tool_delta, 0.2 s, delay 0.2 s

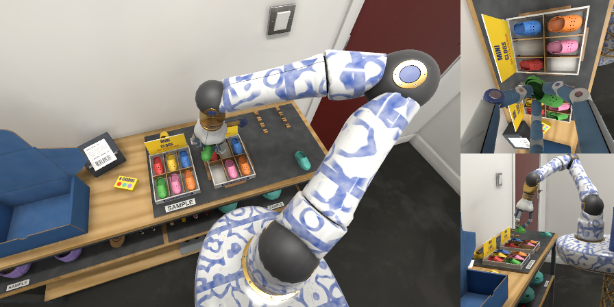R -63 571 422, -11 96 24, -29 20 -93, 21, tips 0 -16 145, 18 8 146, -18 9 146. Base. Head -17 56. Camera 732, 0 83 56, 100 0 0

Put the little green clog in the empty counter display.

R529524543496505439485t500500500i495499498m506499498
